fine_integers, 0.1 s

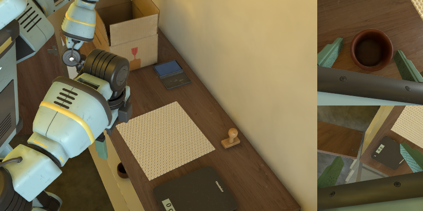R 427 64 1143, 0 0 -100, 0 100 0, 110. L 203 487 824, 64 14 -75, 21 -98 -1, 100. Camera 699 -421 1840, -21 64 -73, 94 34 2
42735,6421,114333,-8,-31391,-37,11000,20265,48731,82448,-28515,-2902,-10703,9953

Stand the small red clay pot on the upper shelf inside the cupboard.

42730,6410,114351,-6,-31389,-35,11000,20328,48655,82448,-28529,-2898,-10699,5953
